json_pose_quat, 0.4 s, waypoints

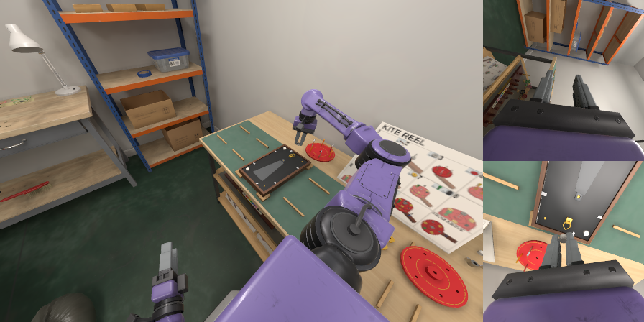R 374 -694 128, 1 0 -100, 91 41 1, 15. L 367 0 90, 90 -42 -8, 7 -3 100, 40. Base. Head -43 45. Camera 107 -56 625, 52 -48 -71, -68 -73 0
{"right": {"position": [0.374, -0.694, 0.128], "rotation": [0.001, 0.543, 0.840, 0.004], "gripper": 0.015}, "left": {"position": [0.367, 0.000, 0.090], "rotation": [0.573, 0.620, 0.394, 0.363], "gripper": 0.040}, "base": [0.000, 0.000, 0.000], "head": [-0.751, 0.786]}

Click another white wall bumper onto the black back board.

{"right": {"position": [0.376, -0.694, 0.128], "rotation": [0.000, 0.543, 0.840, 0.003], "gripper": 0.000}, "left": {"position": [0.368, 0.000, 0.089], "rotation": [0.573, 0.620, 0.395, 0.362]}, "base": [-0.050, -0.001, 0.022], "head": [-0.750, 0.786]}
